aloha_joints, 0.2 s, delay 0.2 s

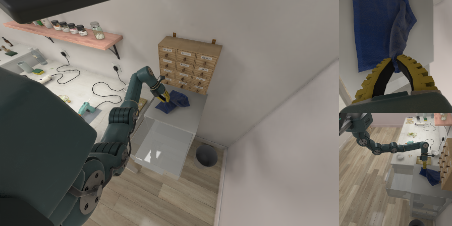R joints -113 32 37 21 -28 -93 15, -55 543 974, 46 14 -88, 88 8 47, 4. Torso joints 379. Base. Head 113 54. Camera 171 67 1566, -23 53 -81, 92 40 0
[-1.976, 0.565, 0.644, 0.372, -0.496, -1.629, 0.269, 0.04, 0.379, 0.000, 0.000, 0.000, 1.978, 0.951]

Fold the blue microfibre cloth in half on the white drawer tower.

[-1.978, 0.569, 0.638, 0.369, -0.495, -1.625, 0.273, 0.07, 0.379, 0.000, 0.000, 0.000, 1.976, 0.950]
